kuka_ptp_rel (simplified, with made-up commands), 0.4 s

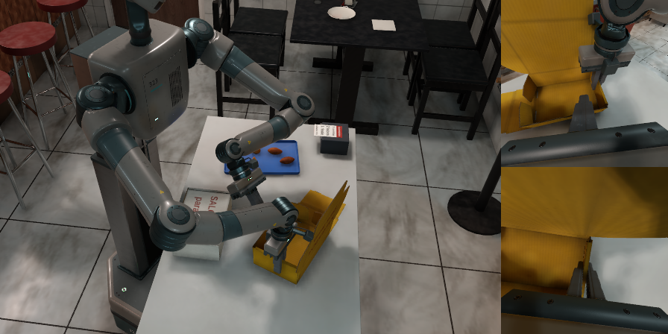R joints 74 26 -99 87 76 -73 64, 626 -126 43, 0 0 -100, 0 -100 0, 9. L joints 60 16 -94 123 15 -95 99, 538 -55 140, 66 -19 -72, -12 -98 15, 0. Torso joints 809. Base. Camera 1052 -1014 1371, -38 63 -67, 85 52 0

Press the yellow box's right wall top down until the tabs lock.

R: PTP_REL {A1 -0.12, A2 -0.09, A3 -0.05, A4 -0.16, A5 -0.09, A6 0.10, A7 -0.02}
R: GRIP(0.3)
L: PTP_REL {A1 -2.06, A2 -5.95, A3 -0.53, A4 -9.99, A5 -3.27, A6 2.50, A7 2.30}
SET_torso({t1 1.7})
